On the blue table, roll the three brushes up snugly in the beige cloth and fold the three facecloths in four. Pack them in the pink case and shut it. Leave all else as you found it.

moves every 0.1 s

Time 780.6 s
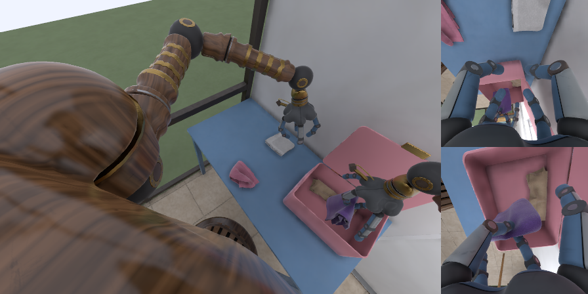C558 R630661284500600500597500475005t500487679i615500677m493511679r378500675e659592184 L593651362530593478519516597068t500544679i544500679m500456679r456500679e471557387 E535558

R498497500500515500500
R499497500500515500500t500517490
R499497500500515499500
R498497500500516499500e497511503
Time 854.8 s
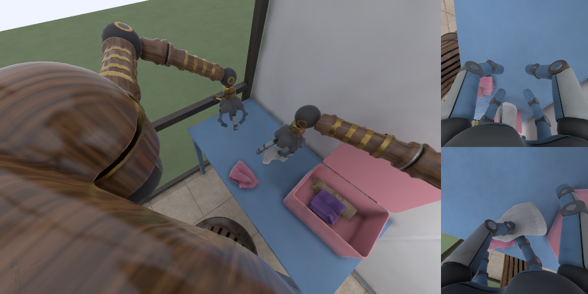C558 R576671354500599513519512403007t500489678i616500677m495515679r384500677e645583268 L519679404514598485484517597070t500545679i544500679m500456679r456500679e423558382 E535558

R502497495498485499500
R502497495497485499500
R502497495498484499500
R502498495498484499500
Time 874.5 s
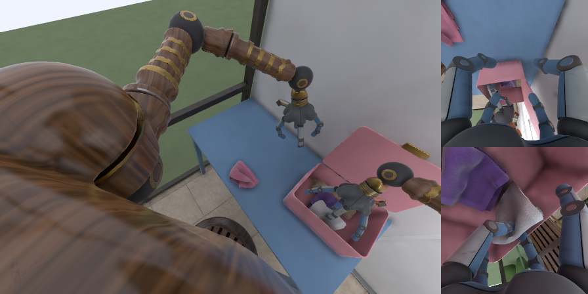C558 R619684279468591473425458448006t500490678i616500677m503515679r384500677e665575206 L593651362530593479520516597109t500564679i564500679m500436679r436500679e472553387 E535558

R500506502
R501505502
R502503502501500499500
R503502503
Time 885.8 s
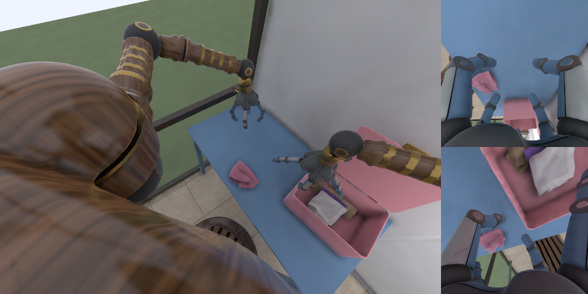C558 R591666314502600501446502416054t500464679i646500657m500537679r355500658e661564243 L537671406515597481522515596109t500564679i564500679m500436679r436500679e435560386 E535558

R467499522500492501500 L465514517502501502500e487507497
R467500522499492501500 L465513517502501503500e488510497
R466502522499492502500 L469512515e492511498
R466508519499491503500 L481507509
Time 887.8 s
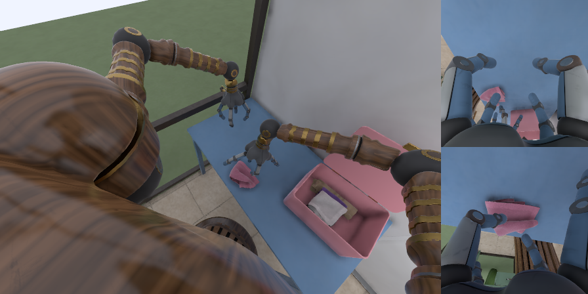C558 R541693340488598488505488401054t500464679i646500657m500537679r355500658e627588287 L521678414512598483523514596109t500564679i564500679m500436679r436500679e428562383 E535558

R501499499 L501498498
hold
R501498498 L501497498
hold
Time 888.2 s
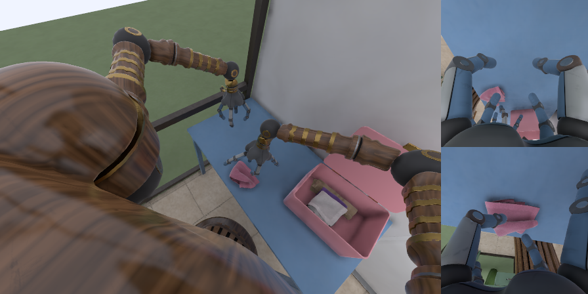C558 R542693340488598488505488401054t500464679i646500657m500537679r355500658e627589286 L521678414512598483523514596109t500564679i564500679m500436679r436500679e428562383 E535558

hold
R495500501500493499500
R490503503500487498500
R487504504500485497500
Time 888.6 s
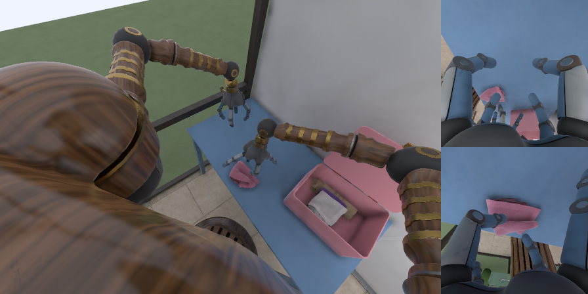C558 R539694341490599487515488402054t500464679i646500657m500537679r355500658e623588290 L521678414512598483523514596109t500564679i564500679m500436679r436500679e428562384 E535558

R488503503500485497500
R489502503500485497500
R488502503501485497500
R488503503501485497500
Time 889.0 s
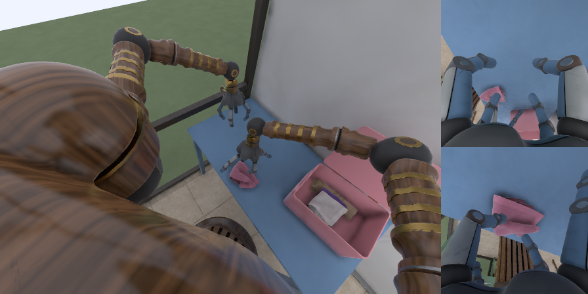C559 R534696343498599485537487408054t500464679i646500657m500537679r355500658e615587296 L521678414512598483523514596109t500564679i564500679m500436679r436500679e428562383 E535558

R488503503500485497500
R489503503500485497500
R488503503500485497500
R488503503500485497500
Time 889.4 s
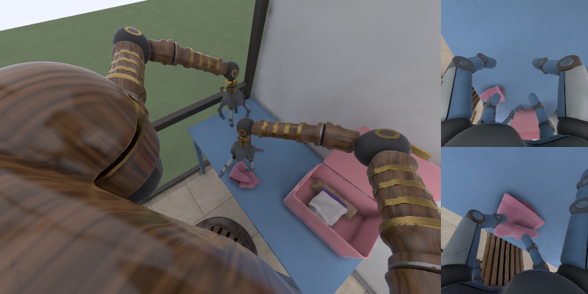C559 R530698345506599485557484419054t500464679i646500657m500537679r355500658e605586302 L521678414512598483523514596109t500564679i564500679m500436679r436500679e428562383 E535558

R489503503501486498500
R493506502501489498500
R496510499500492499500
R498513498500494499500
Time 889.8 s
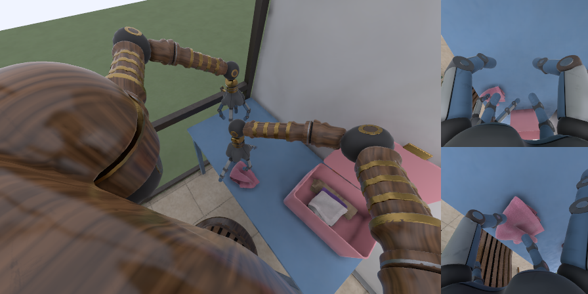C559 R526702346512598486570482430054t500464679i646500657m500537679r355500658e598587305 L521678414512598483523514596109t500564679i564500679m500436679r436500679e429562383 E535558

R498514498501495499500
R498513497501495500500
R499512497501495500500
R500507498
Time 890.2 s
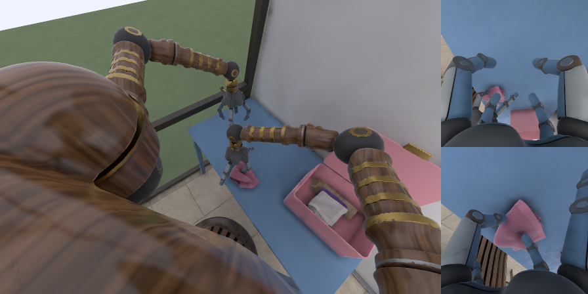C559 R526709346513598488575482436054t500464679i646500657m500537679r355500658e595590306 L521678414512598483523514596109t500564679i564500679m500436679r436500679e429562383 E535558

hold
R500498499
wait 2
R499501498
R498503498
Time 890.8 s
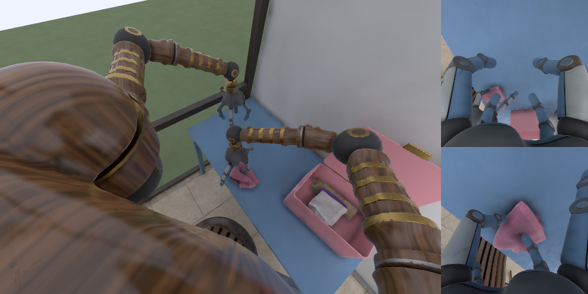C559 R525710346514598488575482436054t500464679i646500657m500537679r355500658e595591306 L521678414512598483523514596109t500564679i564500679m500436679r436500679e428562383 E535558

R498504498
R498505498
R499505498
R499504498
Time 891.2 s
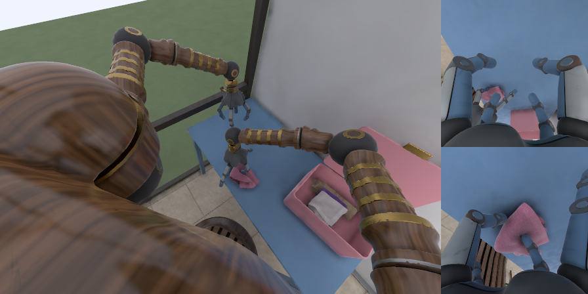C559 R525713346514598488575482436054t500464679i646500657m500537679r355500658e593592306 L521678414512598483523514596109t500564679i564500679m500436679r436500679e429562383 E535558

R499504498
R499504498
R500502498m499500500
Rt500499500
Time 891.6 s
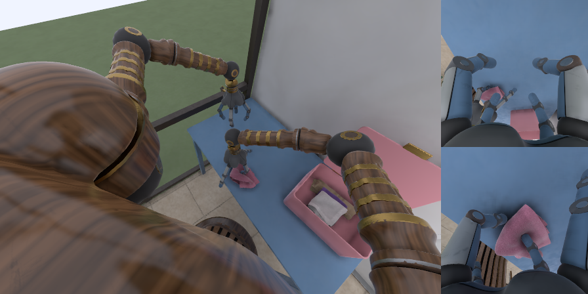C558 R524714346514598488575482436054t500464679i646500657m501537679r355500658e592594305 L521678414512598483523514596109t500564679i564500679m500436679r436500679e429562383 E535558

Rm499499500
hold
hold
R501500497499500499500t500501500m499497500
R503500496498500497500t500504500m499495500
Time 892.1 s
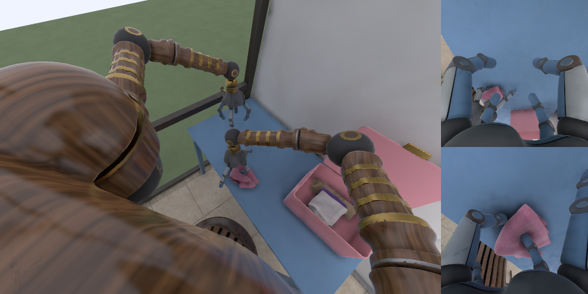C558 R525714346514598488575481436051t500465678i646500657m501536679r355500658e592594306 L521678414512598483523514596109t500564679i564500679m500436679r436500679e429562383 E535558

R504500495497500496500
R504500495497500496500t500503501m499496501
R504500495496500496500t500503501m499496501
R505501495495500495500t500503501m500496500
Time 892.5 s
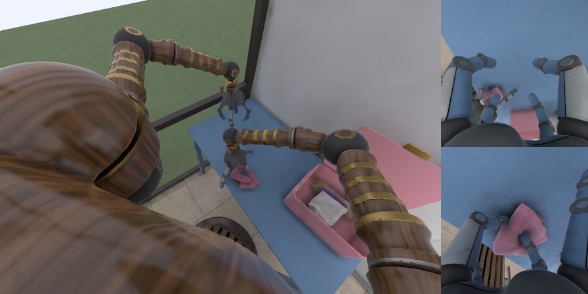C558 R526714344520596483574474438039t500471678i646500657m500529679r355500658e589593307 L521678414512598483523514596109t500564679i564500679m500436679r436500679e429562383 E535558

R504501495495500494500t500503501m500495500
R504501495496500494500t500503501m500495500
R504500496495500494500t500503501m500495500
R503500496495500494500t500503501m500495500
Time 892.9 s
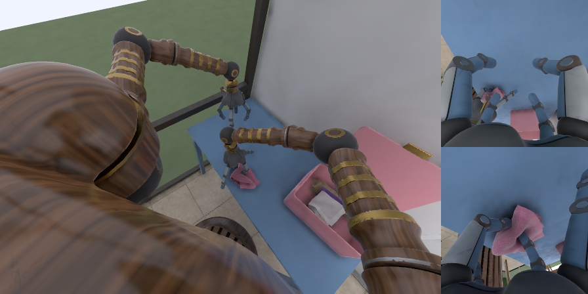C558 R528714343527593476571464440027t500478678i646500657m500524679r355500658e583594308 L521678414512598483523514596109t500564679i564500679m500436679r436500679e429562383 E535558

Rt500503501m500495500
Rt500503501m500494500
Rt500504500m500494499
Rt500504500m500493499
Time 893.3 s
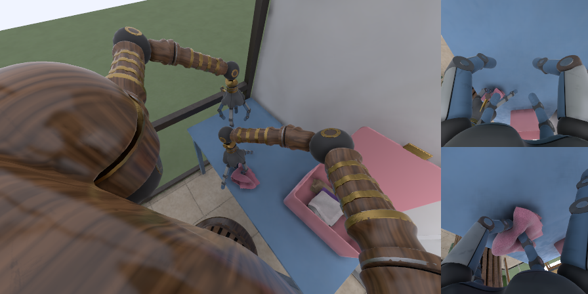C559 R528714343529592475570462440020t500482679i646500657m500521680r355500658e581594309 L521678414512598483523514596109t500564679i564500679m500436679r436500679e429562383 E535558

Rt500505500m500492499
Rt500505500
Rt500506500m499497498
Rt500503498m499492496
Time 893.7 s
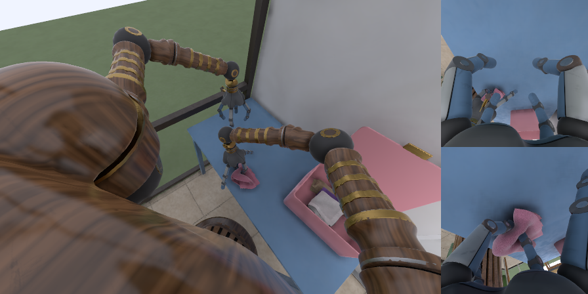C559 R528714343529592475570461440014t500486680i646500657m501519681r355500658e581594309 L521678414512598483523514596109t500564679i564500679m500436679r436500679e429562383 E535558

Rt500508495i497500502m499483492r504500504
Rt500513492i493500506m499476487r507500506
Rt500514492i492500506m499475486r508500506
Ri492500506r508500506
